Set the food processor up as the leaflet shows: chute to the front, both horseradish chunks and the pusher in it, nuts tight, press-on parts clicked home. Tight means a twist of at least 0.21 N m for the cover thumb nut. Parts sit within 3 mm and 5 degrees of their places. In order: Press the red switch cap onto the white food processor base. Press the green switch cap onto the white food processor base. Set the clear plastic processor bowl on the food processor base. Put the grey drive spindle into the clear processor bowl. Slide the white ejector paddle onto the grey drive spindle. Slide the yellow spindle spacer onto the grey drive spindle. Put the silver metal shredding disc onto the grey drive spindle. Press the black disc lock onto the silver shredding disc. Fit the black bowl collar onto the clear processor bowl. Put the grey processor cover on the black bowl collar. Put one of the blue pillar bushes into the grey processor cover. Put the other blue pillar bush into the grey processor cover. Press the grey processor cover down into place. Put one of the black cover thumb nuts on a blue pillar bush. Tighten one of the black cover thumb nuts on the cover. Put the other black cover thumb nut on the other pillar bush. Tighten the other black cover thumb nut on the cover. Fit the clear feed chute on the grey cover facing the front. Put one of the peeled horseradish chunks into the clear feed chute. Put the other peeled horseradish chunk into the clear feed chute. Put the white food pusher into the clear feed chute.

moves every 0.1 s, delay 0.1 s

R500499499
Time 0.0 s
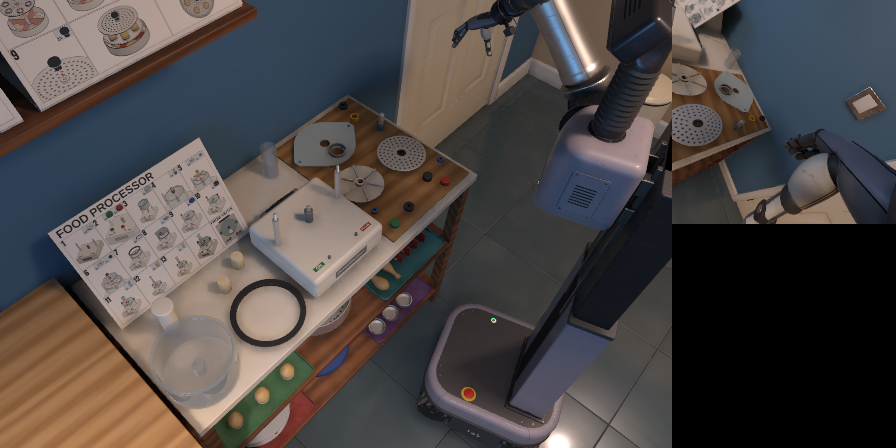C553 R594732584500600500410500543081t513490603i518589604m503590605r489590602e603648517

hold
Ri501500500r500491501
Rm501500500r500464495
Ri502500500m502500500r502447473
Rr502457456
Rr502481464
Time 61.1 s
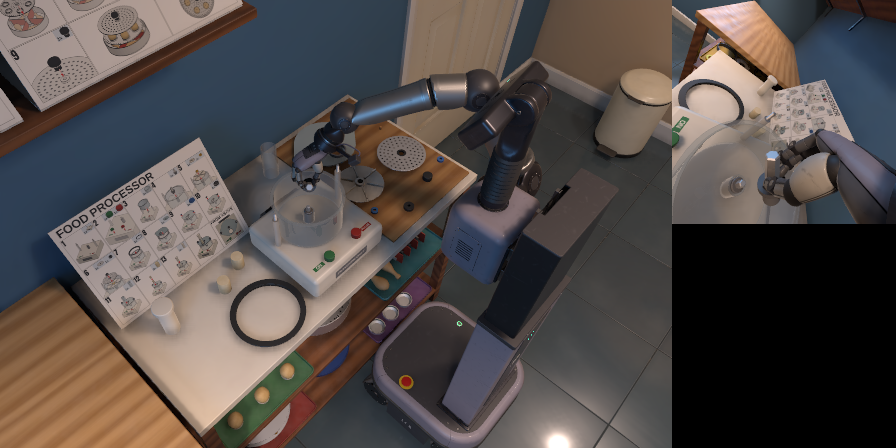C553 R483750478499600498404499473010t514525605i520549606m506547605r491536546e577691489

R522480543491512504500t502514496i498489496
R530494557488515505500i497489496
R534504564487516505500t503514496m499497499
R535512566486516505500
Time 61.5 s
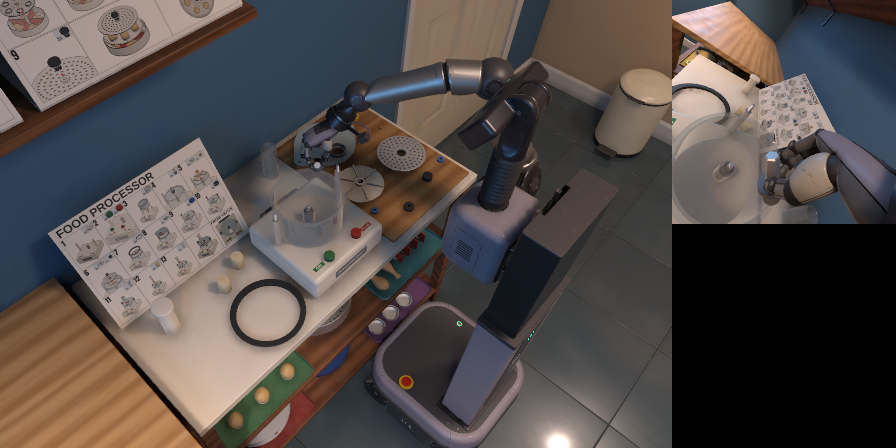C553 R491747496493599486401491489010t513525605i520549606m505547605r491536546e587688499

R535517566486516505500
R535520565486516505500
R535522565486517505500t503515496i498488496
R534524564487517505500t503515495
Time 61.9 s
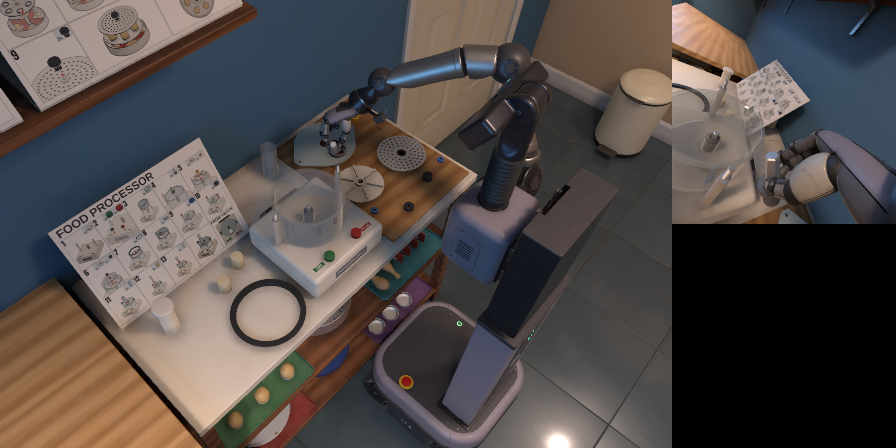C553 R502753516484595473401485508010t513525605i520549606m505547605r491536546e599691514

R534525563487517505500
R534527563487516505500t503516495i498488495m500497498
R534528563486516506500
R534528563486516506500
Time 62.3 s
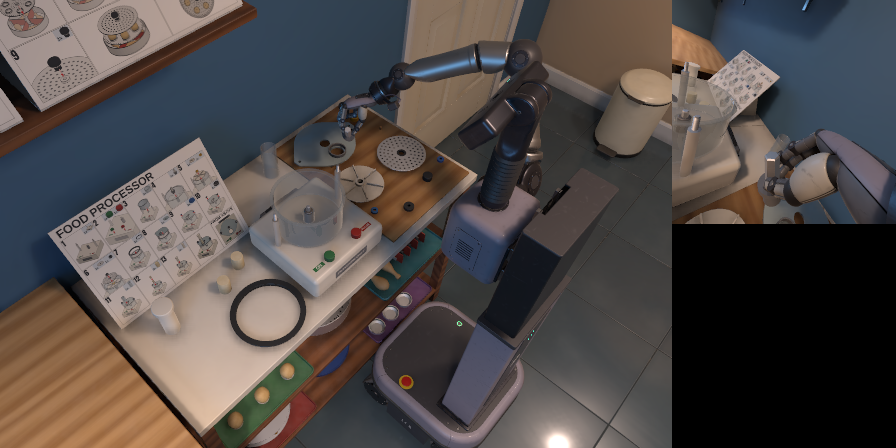C553 R510760534474590464405482526010t513525605i520548606m505547605r491536546e611700527

R534529562486517505500
R533530561487517505500
R533531560487517505500
R533533560487517505500
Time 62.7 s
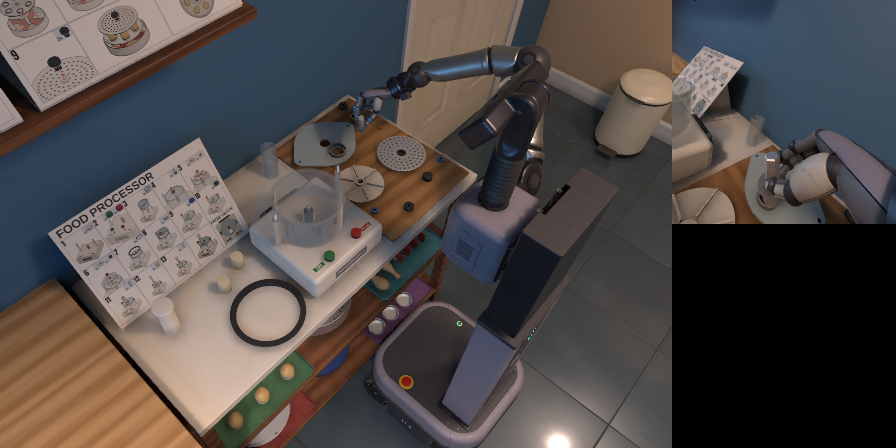C553 R520769554461581457412482545010t513525605i520548606m505547605r491536546e621712537

R533534560486517505500
R532536558486517506500
R531538557487516506500
R530541554487516505500e510540513
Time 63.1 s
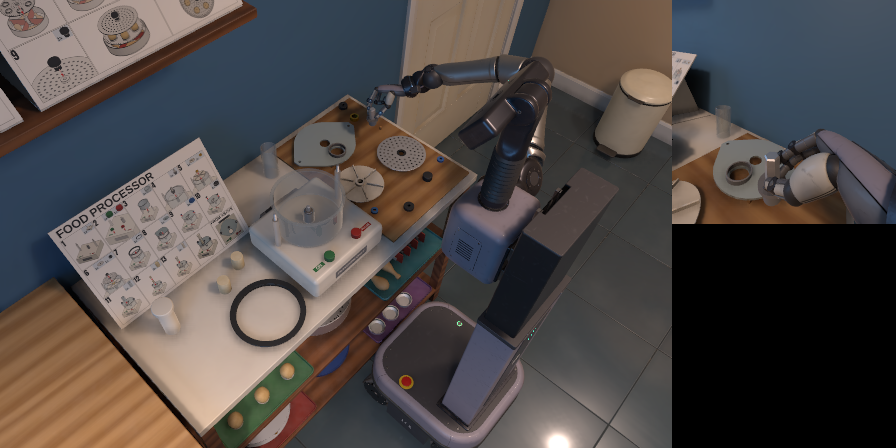C553 R529780573448572453423486563010t513525605i520548606m505547605r491536546e628725543

R528543549488516505500e505538512
R521540536490514504500
R514534524492511503500
R508523512
